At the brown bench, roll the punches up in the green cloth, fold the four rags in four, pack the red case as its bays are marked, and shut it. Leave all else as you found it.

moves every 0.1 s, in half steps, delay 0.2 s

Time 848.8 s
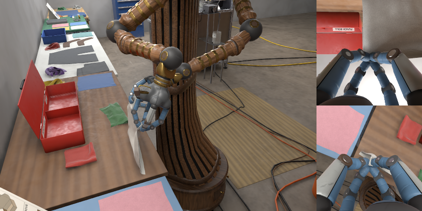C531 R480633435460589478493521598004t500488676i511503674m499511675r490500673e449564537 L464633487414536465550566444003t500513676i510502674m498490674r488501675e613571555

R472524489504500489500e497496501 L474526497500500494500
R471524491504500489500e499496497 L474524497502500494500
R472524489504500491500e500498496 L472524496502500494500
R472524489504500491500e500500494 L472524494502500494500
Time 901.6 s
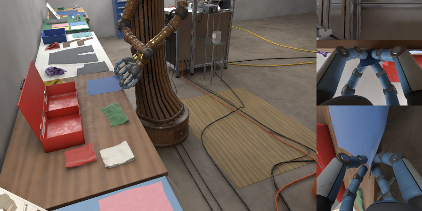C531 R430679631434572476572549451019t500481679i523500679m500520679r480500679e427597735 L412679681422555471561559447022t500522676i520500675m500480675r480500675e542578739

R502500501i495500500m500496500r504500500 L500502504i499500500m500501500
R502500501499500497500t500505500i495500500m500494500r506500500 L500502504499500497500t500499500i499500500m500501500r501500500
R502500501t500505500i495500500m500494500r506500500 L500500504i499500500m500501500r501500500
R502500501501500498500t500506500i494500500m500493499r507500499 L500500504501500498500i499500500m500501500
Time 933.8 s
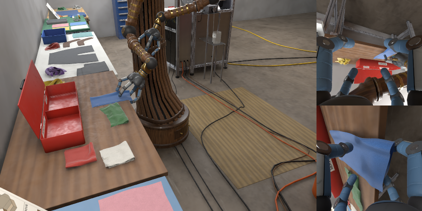C531 R436684602433570475571550450106t500437679i563500679m500563679r437500678e439603708 L470639703456579457589544488099t500560679i559500679m500441679r441500679e600550735

R502490505i499500500m500499500r501500500
R503492503t500502500i497500500m500498500r502500500
R503490503t500506499i491500498m500491498r507500499
R505488504501500498500t500508498i486499497m499487497r511500498
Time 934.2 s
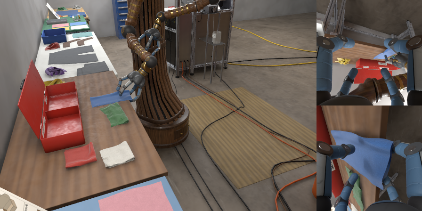C531 R436682602433570476571550451097t500442679i559501679m500559679r443500678e438603709 L470639703456579457589544488099t500560679i559500679m500441679r441500679e600550735

R503490503i490499498m499489498r509500499
R501494503t500504500
R500494504t500503500i496500500m500496500r503500500
R500492504t500503500r502500500
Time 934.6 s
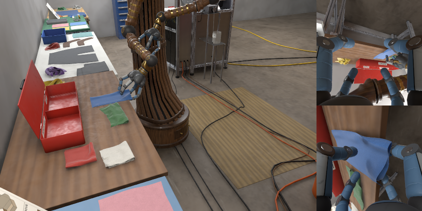C531 R437681602434571476572550451079t500450677i548500677m500549677r452500677e438603709 L471639703456579457589544488099t500560679i559500679m500441679r441500679e600550735

R501492503t500503500i496500500m500496500r503500500
R501494503501500498500t500503500r503500500
Rt500503500i496499500m499496500r503500500
R499496504t500503500i497500500m499497500r503500500
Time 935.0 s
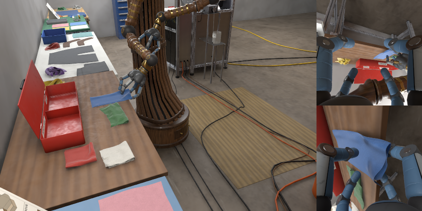C531 R438680602434571476572550451072t500454677i545500677m501545677r455500677e438603709 L470639703456579457589544488099t500560679i559500679m500441679r441500679e600550735

Ri496500500m499496500r503500500
Rt500502500r503500500
Rt500502500i496499499m500495499r503500500
Rt500498502i504499502m499504502r497500502
R499496502t500498501i501499501m499501501r498500501
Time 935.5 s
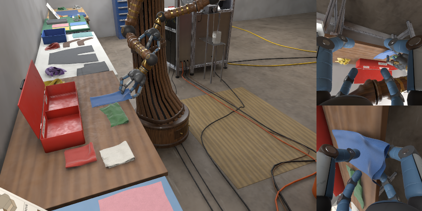C531 R438679602435572476572549451065t500458677i542501677m500543677r460500677e438603709 L470639703456579457589544488099t500560679i559500679m500441679r441500679e600550735

Rt500503499i495499499m499495499r504500499
R501496503i492500498m499492498r506500498
R502494505t500504499
Rt500502500r503500500
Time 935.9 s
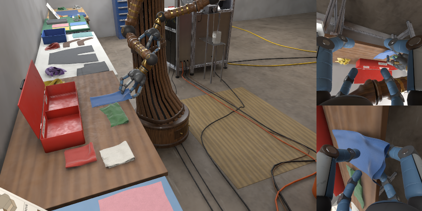C531 R438679602435572476572549451064t500459678i542500678m500542678r461500677e438603709 L470639703456579457589544488099t500560679i559500679m500441679r441500679e600550735

R503496503t500502500i496500499m500496499r503500500
R503496503t500497501i504500502m500504502r495500502
R503496503t500502501i500500502m500499502r500500502
R503496503t500508501m500494502
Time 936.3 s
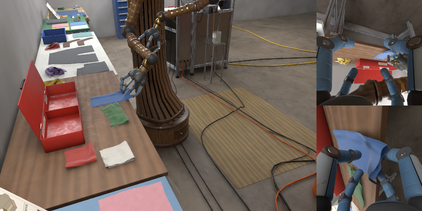C531 R439679603435572476572549451055t500462677i535500677m500536676r465500677e438603710 L470639703456579457589544488099t500560679i559500679m500441679r441500679e600550735

R503496503t500510501i496500501m500496501r504500501
R502496505i496500500m500495500r504500500
R502496505t500504500i494500500m500495500r506500500
Rt500505500m500495500
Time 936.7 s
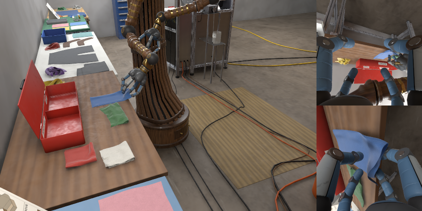C531 R439678603435572476572549451045t500469679i535500679m500534679r465500679e438603710 L470639703456579457589544488099t500560679i559500679m500441679r441500679e600550735

R501498503t500505500i495500500m500495500r506500500
R501500503499500497500t500505500i495500500m500495500r505500500
Rt500504500i495500500m500495500r505500500
Rt500504500i495500500m500494500r505500500
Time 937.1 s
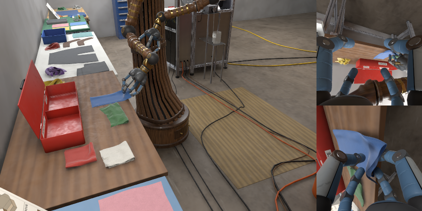C531 R440678603435572476572549451034t500475679i530500679m500528679r471500679e438603710 L470639703456579457589544488099t500560679i559500679m500441679r441500679e600550735

R501500503t500503500i495500500m500494500r505500500
R501500503501500498500t500504500i495500500m500494500r505500500
Rt500504500i494500500r505500500
R500498504t500504500i494500500m500496500r506500500
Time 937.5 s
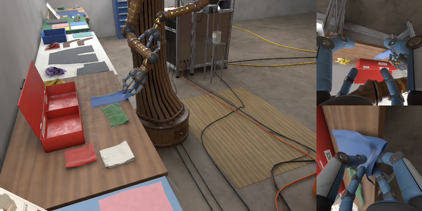C531 R440679603435572476572548451023t500479679i524500679m500522679r477500679e438603710 L470639703456579457589544488099t500560679i559500679m500441679r441500679e600550735

R500500504t500502499i496500498m500496498r504500498
R500500504501500498500t500506497i492500495m500490495r509500495
Rt500503500i496500500m500496500r504500500
R501498503t500503501m500497501
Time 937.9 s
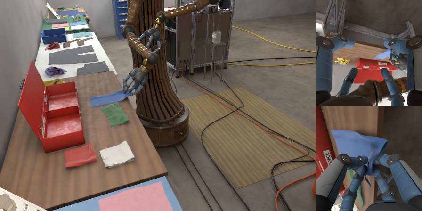C531 R440679603436573476573548451013t500484678i517500678m500516678r483500678e438603710 L470639703456579457589544488099t500560679i559500679m500441679r441500679e600550735

R501500503t500502501m499497501r502501502
R501500503501500498500t500505500i495499500m499495500r505501500
Rt500506500i494499500m499494500r506501500
Rt500506499i494499499m499493499r507501499
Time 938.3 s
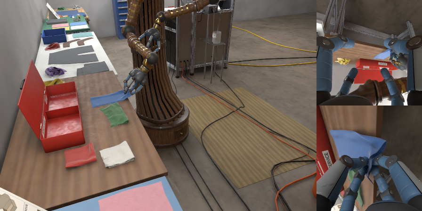C531 R441679603437574477573548451008t500486679i515501679m501514680r485499680e438603710 L470639703456579457589544488099t500560679i559500679m500441679r441500679e600550735

Rt500508498i492499498m499490500r509501498
Rt500504498i496498498m499491499r511501499
Rt500509496i490498495m499489493r511501495
Rt500514492i482498490m499480488r519502488
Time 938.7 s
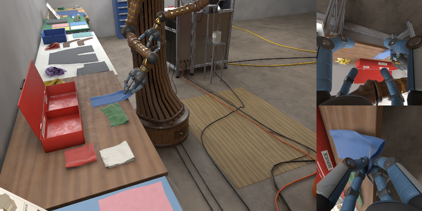C531 R441679603437574477574547452005t500488682i514502682m501512684r486499682e438603710 L470639703456579457589544488099t500560679i559500679m500441679r441500679e600550735

Rt500519490i476498486m498474484r523502484
Rt500518490i475497486m497473485r523502485
R499498504
Rm498474485
Rr524503485
hold
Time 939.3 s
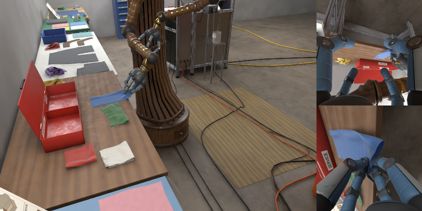C531 R441679603437574477574547452002t500489681i513503681m502511683r488497682e438603710 L470639703456579457589544488099t500560679i559500679m500441679r441500679e600550735

hold
R511494506501500498500
R522488510501500496500e499500497
R526486512502500494500
R526486512503500493500
R525486514502500494500
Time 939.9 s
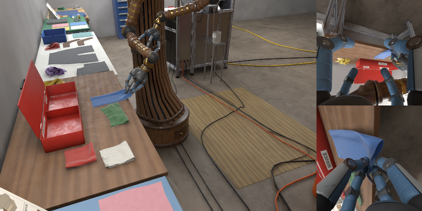C531 R443678604438575477574547452002t500489681i513503681m502511683r488497682e438603710 L470639703456579457589544488099t500560679i559500679m500441679r441500679e600550735

R521484512503500493500
R505476504505500487500
R486466497507500481500
R479464494508500478500
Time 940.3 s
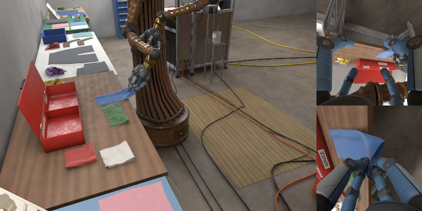C531 R448676606442579479577544453002t500489681i513503681m502511683r488497682e438603711 L470639703456579457589544488099t500560679i559500679m500441679r441500679e600550735

R477464493507500475500
R478464496507500477500
R476464495508500478500
R471470491508500478500
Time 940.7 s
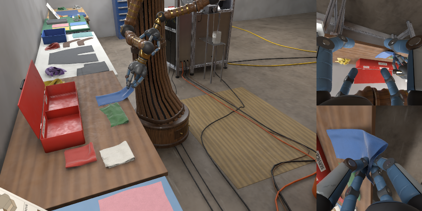C531 R446669605456588483583533455002t500489681i513503681m502511683r488497682e436602713 L470639703456579457589544488099t500560679i559500679m500441679r441500679e600550735

R466478489508500479500
R462482488507500481500
R460480487507500481500
R459480489508500479500
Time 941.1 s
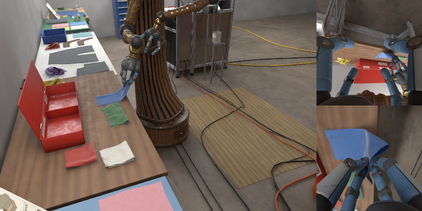C531 R440663603471595489588522457002t500489681i513503681m502511683r488497682e435602712 L470639703456579457589544488099t500560679i559500679m500441679r441500679e600550735

R461482490506500479500
R459488489504500482500
R458494486504500484500
R458498486506500485500
